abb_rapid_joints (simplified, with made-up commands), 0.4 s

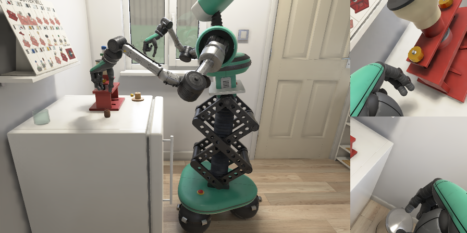R joints 69 42 -36 125 61 -101 52, 459 -104 1071, -3 15 -99, 98 20 0, 17, tips 15 24 124, 15 70 125, 7 43 74, -10 41 66, -21 39 60. L joints 30 57 6 97 71 -84 -16, 521 422 974, 2 -1 -100, -93 37 -2, 43, tips 15 -18 124, 23 -76 126, 6 -76 125, -10 -40 66, -21 -40 59. Torso joints 229. Base. Camera 56 1368 1219, 15 -93 -35, -99 -16 2
T_ROB_R: MoveAbsJ [69.0,42.2,-36.2,125.4,61.3,-100.5,51.6], v10, fine, tool0;
T_ROB_R: g_MoveTo 17.2;
T_ROB_R: Set_thumb [15.2,24.3,124.4];
T_ROB_R: Set_index [15.1,69.6,125.3];
T_ROB_R: Set_middle [6.7,43.4,74.3];
T_ROB_R: Set_ring [-9.8,40.6,66.3];
T_ROB_R: Set_little [-21.0,39.0,59.5];
T_ROB_L: MoveAbsJ [30.1,57.4,5.8,97.1,71.0,-84.1,-15.8], v10, fine, tool0;
T_ROB_L: g_MoveTo 42.9;
T_ROB_L: Set_thumb [14.8,-18.1,124.4];
T_ROB_L: Set_index [23.4,-76.1,125.7];
T_ROB_L: Set_middle [6.2,-75.7,125.1];
T_ROB_L: Set_ring [-9.9,-40.1,65.9];
T_ROB_L: Set_little [-21.1,-39.6,59.3];
Set_torso [229.1];
Set_base [0.0,0.0,0.0];

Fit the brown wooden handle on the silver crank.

T_ROB_R: g_MoveTo 16.9;
T_ROB_R: Set_thumb [15.4,24.5,124.4];
T_ROB_R: Set_index [14.6,69.8,125.4];
T_ROB_R: Set_middle [6.6,43.5,74.5];
T_ROB_R: Set_ring [-9.8,40.7,66.3];
T_ROB_R: Set_little [-20.8,38.9,59.5];
T_ROB_L: MoveAbsJ [19.9,55.8,10.6,93.6,71.6,-78.9,-24.9], v200, fine, tool0;
T_ROB_L: g_MoveTo 42.8;
T_ROB_L: Set_thumb [14.8,-17.5,124.4];
T_ROB_L: Set_index [23.4,-76.2,125.7];
T_ROB_L: Set_middle [6.2,-76.5,125.1];
T_ROB_L: Set_ring [-10.0,-40.0,65.9];
T_ROB_L: Set_little [-20.9,-39.6,59.4];
Set_base [-0.2,0.0,0.0];
